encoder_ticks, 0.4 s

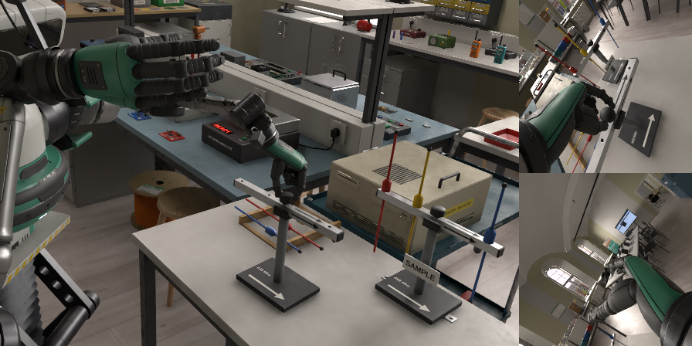R joints 62 40 -7 137 25 -85 123, 440 -199 682, 76 63 15, 62 -77 10, 96, tips 15 -12 123, 21 106 124, 4 106 125, -13 107 122, -28 104 102. L joints 72 62 -62 109 53 -82 57, 531 276 257, -1 0 -100, -97 -24 1, 6, tips 0 -30 124, 31 -59 125, 7 -44 69, -10 -42 62, -21 -40 56. Torso joints 331. Base. Camera 631 -828 822, -14 90 -42, 98 18 7
2749,2497,1966,3607,2331,1080,3449,96,15,-12,123,21,106,124,4,106,125,-13,107,122,-28,104,102,2862,2758,1342,3292,2655,1119,2692,6,0,-30,124,31,-59,125,7,-44,69,-10,-42,62,-21,-40,56,331,0,0,2048

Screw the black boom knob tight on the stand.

2749,2498,1967,3608,2331,1080,3449,96,15,-12,123,21,106,124,4,106,125,-13,107,122,-28,104,102,2862,2758,1342,3292,2655,1120,2691,18,7,-22,124,24,-68,125,7,-44,69,-10,-42,62,-21,-40,57,331,0,0,2048
